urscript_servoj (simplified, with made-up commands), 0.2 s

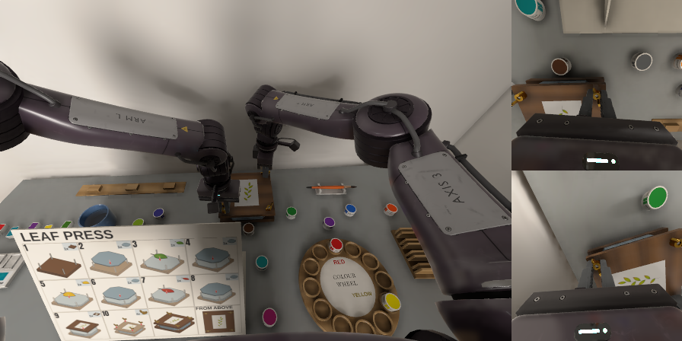R joints 97 4 -116 51 -74 21 62, 608 -69 72, -1 -1 -100, -97 22 0, 13. L joints 115 17 -128 102 -56 17 -14, 465 77 71, 0 0 -100, 12 99 0, 13. Torso joints 690. Base. Camera 135 -4 601, 68 -4 -74, -6 -100 0
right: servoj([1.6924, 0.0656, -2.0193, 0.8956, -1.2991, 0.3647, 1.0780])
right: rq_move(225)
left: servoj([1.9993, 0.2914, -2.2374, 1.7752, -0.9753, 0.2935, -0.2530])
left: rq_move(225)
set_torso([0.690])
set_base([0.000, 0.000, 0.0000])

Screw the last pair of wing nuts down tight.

right: servoj([1.7172, 0.0521, -2.0760, 0.9091, -1.2616, 0.4139, 0.9837])
right: rq_move(158)
left: servoj([1.9695, 0.3119, -2.1929, 1.7650, -1.0234, 0.2770, -0.1557])
left: rq_move(158)
set_torso([0.689])
set_base([0.000, 0.000, 0.0004])
